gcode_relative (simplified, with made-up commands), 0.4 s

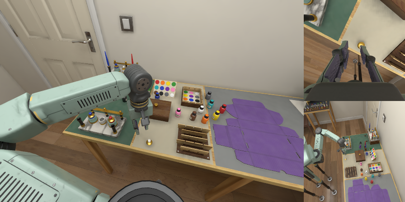R 549 0 108, 0 1 -100, 18 -98 -1, 30. Base. Camera 238 -9 547, 73 -8 -68, -11 -99 0

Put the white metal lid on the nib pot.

G91 G1 X-13.5 Y-26.0 Z-40.3
